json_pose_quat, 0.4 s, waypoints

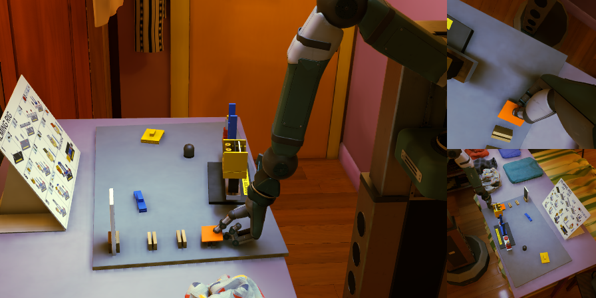R -31 -490 35, -22 -84 -50, 20 47 -86, 0, tips 15 39 124, 17 53 125, 6 44 69. Base. Camera 1181 -638 885, -88 11 -46, 10 99 4
{"arm": {"position": [-0.031, -0.490, 0.035], "rotation": [0.045, -0.142, -0.855, 0.497], "gripper": 0.000, "thumb": [0.015, 0.039, 0.124], "index": [0.017, 0.053, 0.125], "middle": [0.006, 0.044, 0.069]}, "base": [0.000, 0.000, 0.000]}

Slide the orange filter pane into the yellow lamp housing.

{"arm": {"position": [-0.030, -0.489, 0.055], "rotation": [0.046, -0.147, -0.855, 0.496], "thumb": [0.016, 0.051, 0.119], "index": [0.018, 0.043, 0.121], "middle": [0.006, 0.044, 0.066]}}
